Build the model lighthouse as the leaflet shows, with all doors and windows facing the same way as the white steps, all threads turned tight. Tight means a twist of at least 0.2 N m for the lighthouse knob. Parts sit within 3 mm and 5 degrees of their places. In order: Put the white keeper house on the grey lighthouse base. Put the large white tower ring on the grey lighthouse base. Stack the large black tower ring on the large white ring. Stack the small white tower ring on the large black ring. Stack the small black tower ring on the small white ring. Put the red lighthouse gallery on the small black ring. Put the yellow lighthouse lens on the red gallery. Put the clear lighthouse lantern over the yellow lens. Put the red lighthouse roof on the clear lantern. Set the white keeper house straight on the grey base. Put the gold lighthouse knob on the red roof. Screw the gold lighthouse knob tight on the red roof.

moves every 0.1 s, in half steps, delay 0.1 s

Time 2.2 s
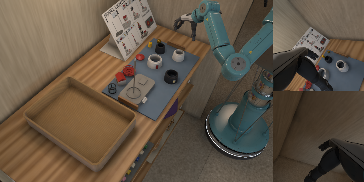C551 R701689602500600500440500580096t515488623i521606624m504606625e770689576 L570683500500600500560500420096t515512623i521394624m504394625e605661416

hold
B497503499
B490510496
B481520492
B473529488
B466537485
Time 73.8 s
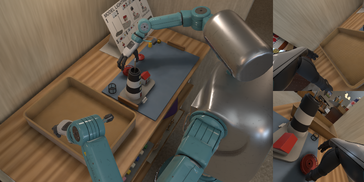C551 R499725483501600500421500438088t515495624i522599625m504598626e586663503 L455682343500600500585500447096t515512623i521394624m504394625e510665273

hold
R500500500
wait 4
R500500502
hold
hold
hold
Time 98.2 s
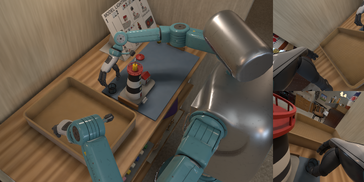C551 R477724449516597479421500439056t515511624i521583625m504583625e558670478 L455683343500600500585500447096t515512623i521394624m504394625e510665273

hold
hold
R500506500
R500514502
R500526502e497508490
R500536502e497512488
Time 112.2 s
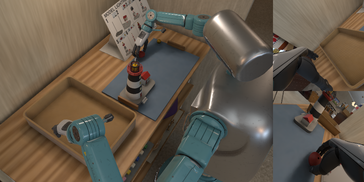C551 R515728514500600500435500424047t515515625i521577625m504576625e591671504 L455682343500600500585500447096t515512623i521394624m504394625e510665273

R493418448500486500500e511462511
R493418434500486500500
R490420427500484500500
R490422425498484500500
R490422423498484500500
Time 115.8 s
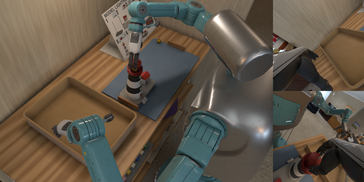C551 R506682442502600500479500402049t515513625i521578626m504577625e571650493 L455683343500600500585500447096t515512623i521394624m504394625e510665273

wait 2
Rt501506500i500496500m500498500
Rt501500500i500499500m500499500
Rt500499500i500501500m500501500
Rt500499500i500502500m500502500
Rt500498500i500502500m500503500
Rt500497500i500503500m500503500
Rt500494500i500507500m500508500
hold
Rt500497500
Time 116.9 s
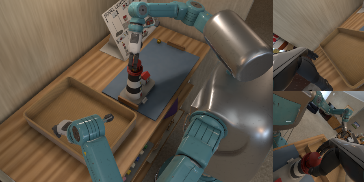C551 R506682442502600500479500402060t515509625i521584626m504583625e570650493 L455683343500600500585500447096t515512623i521394624m504394625e510665273

hold
R500496500t501495500i500506500m500506500
R500490500
R500476500500502500500
R500458500500508500500e502474498
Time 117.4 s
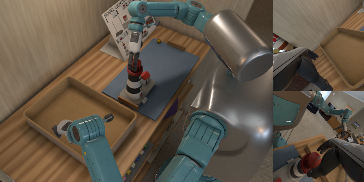C551 R506680442502600500478500402073t515503625i521591626m504591625e570649493 L455683343500600500585500447096t515512623i521394624m504394625e510665273

R500442502498518498500e510462501
R503434508498530496500
R510438519497540494500t500502500i500497500m500495500
R520450534497548494500
R532468553495552494500t500502500i500497500m500495500
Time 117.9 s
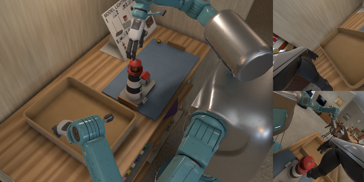C551 R508665446505600497451500413070t516503625i521589626m504588625e577640496 L455683343500600500585500447096t515512623i521394624m504394625e510665273

R541486568495552492500t500502500i500496500e581488544
R542502572495552492500t500502500
R537514565493554495500t500503500
R529534547493554495500
R519556530493554495500t499502500
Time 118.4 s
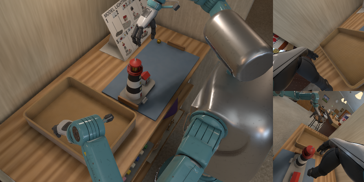C551 R518666461507599489416500446064t516506625i521586626m504586625e597640506 L455683343500600500585500447096t515512623i521394624m504394625e510665273

R507572513494552497500i500499500m500499500
R500584502494552497500t500504500i500496500m500497500e533514511
R498590496492554499500t500498500i500501500m501500500
R498590496492554499500t500502500i500498500m500499500
R500592496492554501500t500500499i500502500m500501500
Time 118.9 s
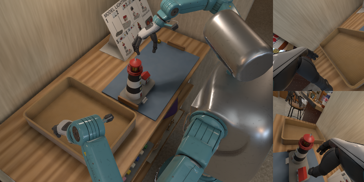C551 R518688462502598480400500491062t515508625i521584626m504585625e606645509 L455683343500600500585500447096t515512623i521394624m504394625e510665273

R499592494492554501500
R500590496492554501500
R500588500492554501500
R503580506494550503500
R507568511494542505500
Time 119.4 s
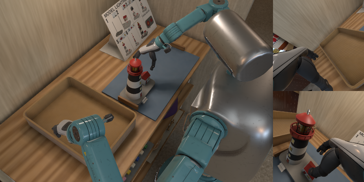C551 R518711462491596475407501537062t515509624i521585626m504585625e603656509 L455683343500600500585500447096t515512623i521394624m504394625e510665273

R509550511496532504500e500530500
R507532511498522502500e500516500
R505518506498512500500
hold
R500500502500502500500
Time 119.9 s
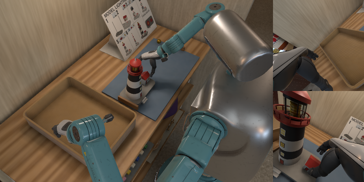C551 R520719464485596475415500553062t515509624i521585626m504585625e604661509 L455683343500600500585500447096t515512623i521394624m504394625e510665273

hold
hold
R500506500
R500516500
R500528500
R500536498
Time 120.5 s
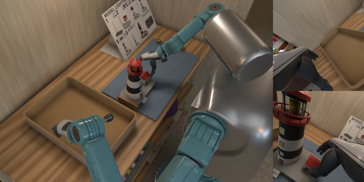C551 R519721464485596475416500554062t515509624i521585626m504585625e603662509 L455683343500600500585500447096t515512623i521394624m504394625e510665273

R500538498
R500536500
R502526500
R502516500
R500508500
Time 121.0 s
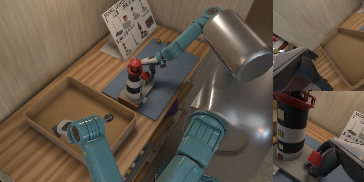C551 R520729464485596475416500554062t515509624i521585626m504585625e603667509 L455683343500600500585500447096t515512623i521394624m504394625e510665273

hold
hold
Rt500504501i500498500m500497500
Rt500506501i500496500m500495500
Rt500506500m500495500
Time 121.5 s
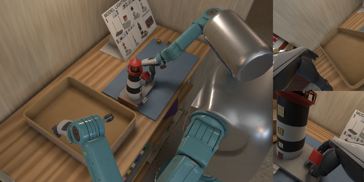C551 R520730464485596475416500554057t515511625i521584626m504583625e603667509 L455683343500600500585500447096t515512623i521394624m504394625e510665273

Ri500496500m500495500
Rt500504500i500496500m500495500
Rt500504500i500495500m500495500
Ri500495500m500495500
Rt500504500i500494500m500495500
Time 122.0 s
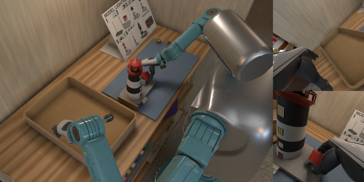C551 R520730464485596475416500554044t515518624i521577626m504575625e603667509 L455683343500600500585500447096t515512623i521394624m504394625e510665273

Rt500499500i500494500m500499500
Ri500494500
Rt500504499i500497499m500498499
Rt500512498i500495498m500496499
Rt501518497i499491498m500494499
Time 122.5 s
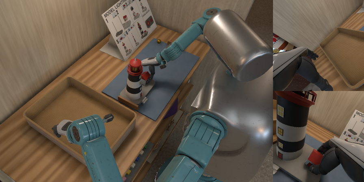C551 R520730464485596475416500554041t515518624i521573625m504573625e603667509 L455683343500600500585500447096t515512623i521394624m504394625e510665273

hold
Ri499490498
R500498500t501516497m500494498
R500496500
R498494498504500498500
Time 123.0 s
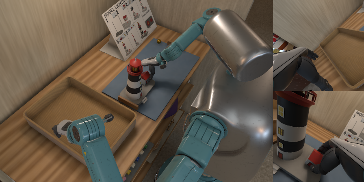C551 R520730464485596475416500554039t515519624i521573625m504573625e603667509 L455683343500600500585500447096t515512623i521394624m504394625e510665273

R498492496508500495500
R495494492511500493500e467482493
R495496490513500491500e463484492
R495496492511500491500
R497498494507498493500
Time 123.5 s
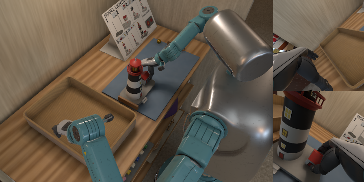C551 R519729462491598484416501554039t515519624i521572625m504573625e596664507 L455683343500600500585500447096t515512623i521394624m504394625e510664273

R498498498504500496500
R500500500502500498500
hold
hold
R500502500
R500504500502498498500
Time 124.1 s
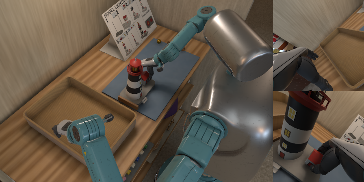C551 R519729462493599486415501553039t515519624i521572625m504573625e594664507 L455683343500600500585500447096t515512623i521394624m504394625e510665273

R500508500
R500510500
R500510498
R500508498
hold
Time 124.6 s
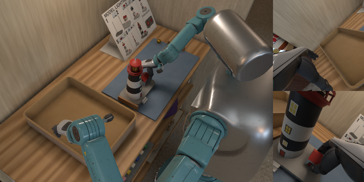C551 R519731462494599487415502552039t515519624i521573625m504573625e594665506 L455683343500600500585500447096t515512623i521394624m504394625e510665273

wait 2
Rt500508499i500495499m500497499
Rt499500500i500499500m500499500
Rt500499500i500501500m500501500
Rt500499500i500502500m500502500
Rt500498500i500502500m500503500
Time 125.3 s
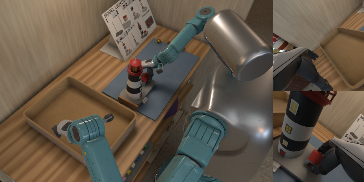C551 R519731462494599487415502552043t515516624i521575625m504575625e594665506 L455683343500600500585500447096t515512623i521394624m504394625e510665273

Rt500498500i500503500m500503500
Rt500493500i500508500m500507500
Rt500495500i500507500
hold
hold
R500496500t500496500i500504500m501505500
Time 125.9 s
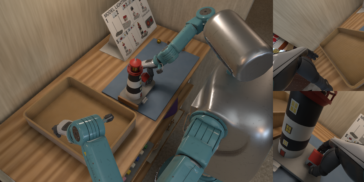C551 R519731462494599487415502552056t515511624i521582625m503582625e594665506 L455683343500600500585500447096t515512623i521394624m504394625e510665273

R500488500t500494500i500506500m501507500
R500474502
R500458504m500503500
R503448512
R507446525e525464509
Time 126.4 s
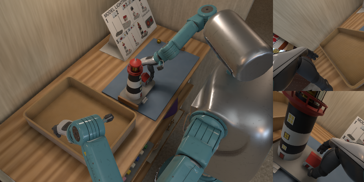C551 R519724463494599487415502552068t515505624i521588625m504589625e594663507 L455683343500600500585500447096t515512623i521394624m504394625e510665273

R512452537t500495500i500506500m500505500e537464512
R515458547t500489500i500511500m500511500
R512466543t500485499i500515499m500515500
R509476533t500487498i500511499m500513500
R504486520i500507499
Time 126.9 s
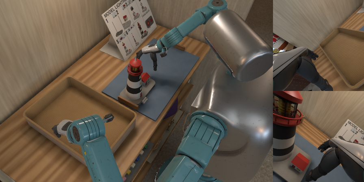C551 R522713473494599486415502552094t515492624i521602625m504601625e604655510 L455683343500600500585500447096t515512623i521394624m504394625e510665273

hold
hold
hold
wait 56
Rm500495500
Ri498501499m500471496
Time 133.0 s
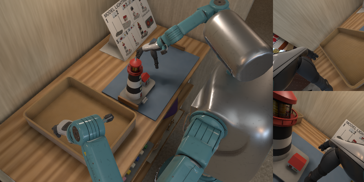C551 R522712474494599487415502552096t515487623i521605625m504605625e606654510 L455683343500600500585500447096t515512623i521394624m504394625e510665273

Ri496501499m501446477
Ri495501499m502447460
Rm501469455
Rm501489471
hold
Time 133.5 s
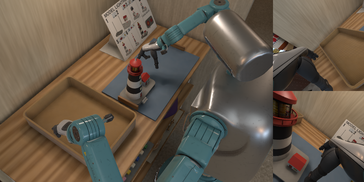C551 R522712474494599487415502552071t515487623i516602625m506544578e606654510 L455683343500600500585500447096t515512623i521394624m504394625e510665273

Rm500499496
hold
hold
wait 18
R503500510500496500500t500507502i499498501
R509502525500494500500t500513502i499493501
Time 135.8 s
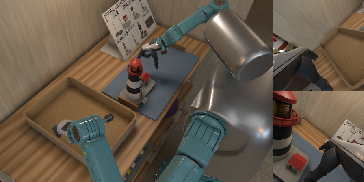C551 R522712474494599487415502552070t515487623i516602625m506543574e607655510 L455683343500600500585500447096t515512623i521394624m504394625e510665273

R515504549502490500500t500517501i500488500
R521508568504484498500i500489500
R525508586504480498500t500510500i500491500
R528508598504476500500t500511500i500489500e564498499
R531508603504476500500t500513500i500489500e562496498
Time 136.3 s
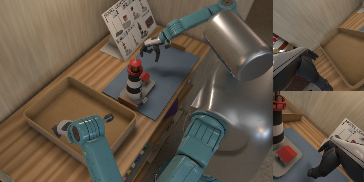C551 R526714488497599488409502542045t515506624i515588626m506543574e618655511 L455683343500600500585500447096t515512623i521394624m504394625e510665273

R531508603506476499500i500490500
R531510601506476499500t500502500i500498500
R531510601506474499500t501507499i501493499m500500498
R531510603506474499500t500501500i500498500m500500501
R531510603508476499500t500503499i500493499m501500500
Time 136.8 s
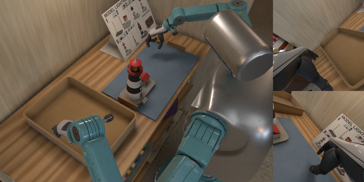C551 R535716518499600492402501519025t515519624i516575625m506543573e630656510 L455683343500600500585500447096t515512623i521394624m504394625e510665273

R531510603508476499500t500499500i500501500m500500501
R531510601506474499500t500499500i500501500
R528516594506474501500
R525522584506476501500
R521530568506480501500e460514502
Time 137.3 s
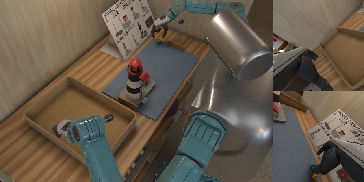C551 R543720544500600497400500497025t515519624i515574625m506543574e625660511 L455683343500600500585500447096t515512623i521394624m504394625e510665273

R515534551506484499500
R507528531504490500500
R504522516502494500500
R503512506502496500500
hold
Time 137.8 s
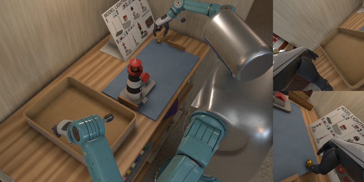C551 R545726553500600499401500486025t515519624i515574625m506543574e618664511 L455683343500600500585500447096t515512623i521394624m504394625e510665273

hold
R500506500
R500514500
R500526502
R500534502
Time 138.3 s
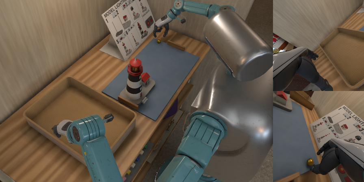C551 R546728553500600500401500486025t515519624i515574625m506543574e617664511 L455683343500600500585500447096t515512623i521394624m504394625e510665273

R500540500
R500536500
R500528500
R500518500
hold
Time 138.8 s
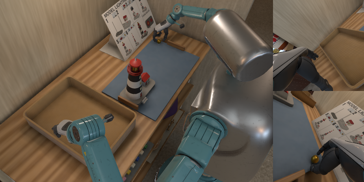C551 R546737554500600500401500486025t515519624i515574625m506543574e615669510 L455683343500600500585500447096t515512623i521394624m504394625e510665273

hold
hold
Rt500504500i500495500
hold
Rt500504500
Rt500503500i500495500
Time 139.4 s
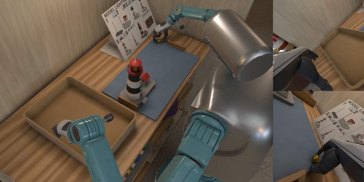C551 R546738554500600500401500486020t515522624i516571625m506543574e615669510 L455683343500600500585500447096t515512623i521394624m504394625e510665273

Rt500503500
Rt500503500i500495500
Rt500503500i499500500
Rt500503501
Rt500503500
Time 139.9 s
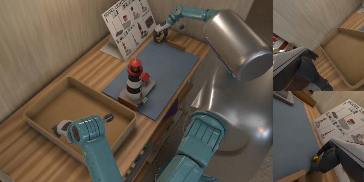C551 R546738554500600500401500486014t516526624i515567626m506543574e615669510 L455683343500600500585500447096t515512623i521394624m504394625e510665273

Rt500504500
Rt499501500i500498500
Rt500505499i501494499m500500499
Rt500508498i501491498m500500497
hold
R500496500t501509498i501492498m500500497
R500490500m500500497
R500476498m500500497
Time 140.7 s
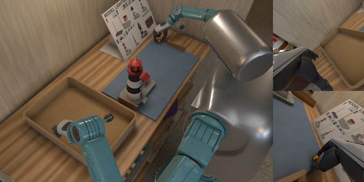C551 R546737554500600500401500486011t515529624i515566625m506543571e615669510 L455683343500600500585500447096t515512623i521394624m504394625e510665273

R498458496500496500500m500500497
R494442484500492500500
R489434469500486500500m500500497
R481432450500482500500e519464504
R475436430500478500500m500500497e520464502
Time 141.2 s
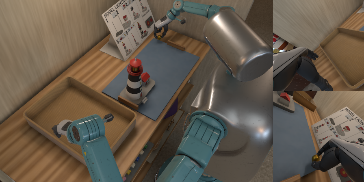C551 R544724549500600500402500479010t516529624i515566625m506543566e619662511 L455683343500600500585500447096t515512623i521394624m504394625e510665273

R469442417498476500500
R469446411498476500500
R468446409500476500500m500501499
R468446409500476500500
R466444409498476500500e488476499
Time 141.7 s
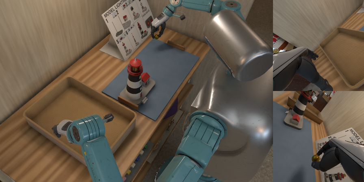C551 R536710527500600501409500459011t516529624i515566625m506544563e622656511 L455683343500600500585500447096t515512623i521394624m504394625e510665273

R466444409498476500500
R466446409498476498500
R466448409498476500500
R466446409498476500500
R468444409500476500500e457470494
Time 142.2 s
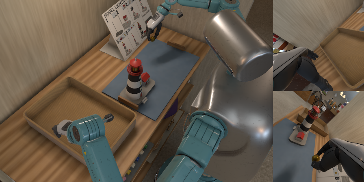C551 R528695503500600500420500440011t516529624i515566625m506544563e614651511 L455683343500600500585500447096t515512623i521394624m504394625e510665273

R468446409500476500500
R467446411500476500500
R467446411498476500500
R466446409498476500500
R468446409500478500500e439468478
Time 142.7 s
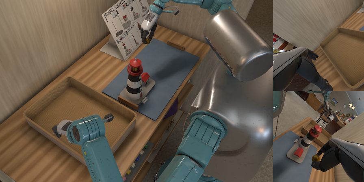C551 R519681480500600500435500424011t516529624i515566625m506544563e600644508 L455683343500600500585500447096t515512623i521394624m504394625e510664273

R466446409500478500500e439462472
R466448409500476500500e434464467
R466452409498476500500
R469464411498478500500
R469480417500480500500
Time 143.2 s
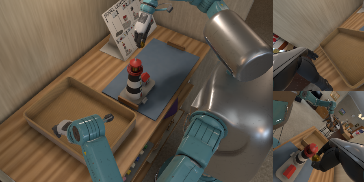C551 R512669458500600500450500413011t516529624i515566625m506544563e586637501 L455683343500600500585500447096t515512623i521394624m504394625e510665273

R475496432500484500500
R483510453500488500500e472496479
R491516475
R497516490498498502500
R500510498
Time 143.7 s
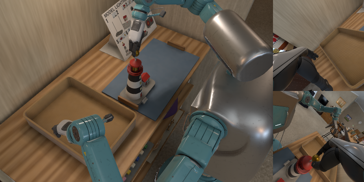C551 R506668442501600501462501408011t516529624i515566625m506544563e575635493 L455683343500600500585500447096t515512623i521394624m504394625e510664273

R500504502
hold
R500500500
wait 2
R500502500500500498500
R500506500
R498510500502500496500
